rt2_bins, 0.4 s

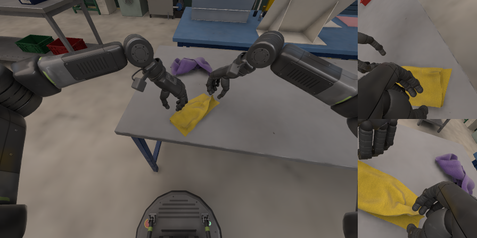R 539 -155 91, -10 -4 -99, 76 65 -10, 25, tips 16 30 123, 21 69 125, 4 70 125, -13 71 122, -27 74 109. L 471 24 89, 1 11 -99, 3 99 11, 23, tips 15 -29 124, 21 -67 125, 4 -68 125, -13 -67 122, -28 -69 109. Base. Head 0 46. Camera 148 -1 463, 58 0 -82, 0 -100 0

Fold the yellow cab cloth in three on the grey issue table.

0 145 135 117 125 136 162 172 128 123 129 128 129 129 128 128 129 128 128 128 128 128 128 137 114 111 132 129 75 214 128 122 127 128 132 127 128 129 127 128 129 128 128 129 128 128 128 128 128 128
